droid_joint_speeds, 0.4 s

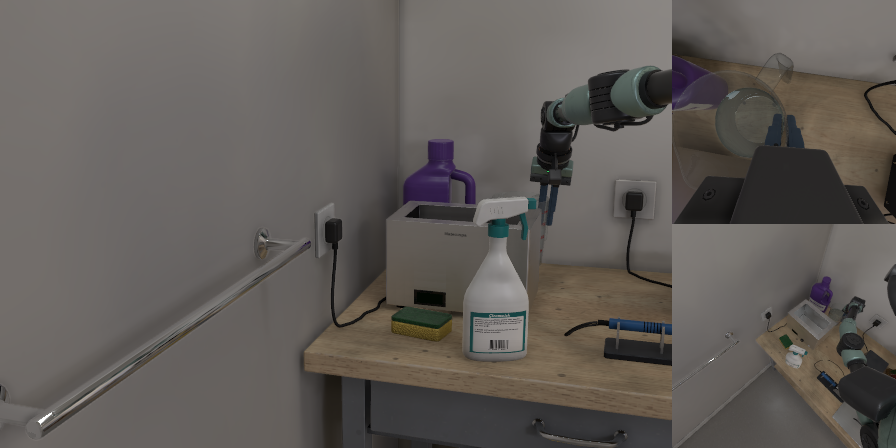R joints 49 77 91 37 -83 -58 13, 279 -620 132, 2 -35 -94, -99 15 -8, 6. Torso joints 769. Camera 509 1127 549, 12 -96 -24, -99 -12 -2

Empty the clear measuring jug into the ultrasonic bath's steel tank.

[-0.50, 0.23, 0.18, 0.90, 0.17, 0.14, -0.96, 1.00, -0.002]
